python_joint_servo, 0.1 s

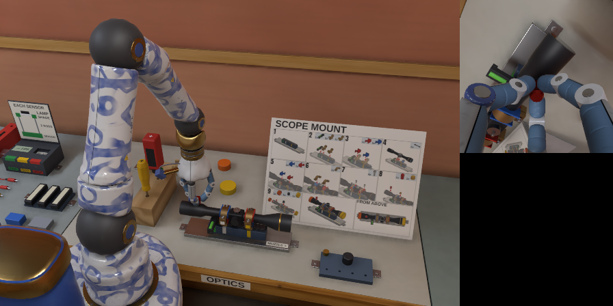R joints 8 17 -5 132 3 31 -21, 385 -73 120, 0 0 -100, 100 9 0, 8, tips 0 -10 146, 9 5 146, -14 9 146. Torso joints 577. Base. Camera -491 -384 915, 80 19 -57, 22 -98 -3
arm.servo_j([0.145, 0.294, -0.086, 2.301, 0.054, 0.545, -0.365])
arm.gripper.move(0.008)
arm.move_thumb(0.000, -0.010, 0.146)
arm.move_index(0.009, 0.005, 0.146)
arm.move_middle(-0.014, 0.009, 0.146)
torso.move(0.577)
base.move(0.000, 0.000, 0.000)

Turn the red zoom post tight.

arm.servo_j([0.033, 0.302, -0.206, 2.297, 0.118, 0.547, 0.112])
arm.gripper.move(0.000)
arm.move_thumb(0.000, -0.002, 0.142)
arm.move_index(-0.002, 0.000, 0.140)
arm.move_middle(-0.004, 0.000, 0.140)
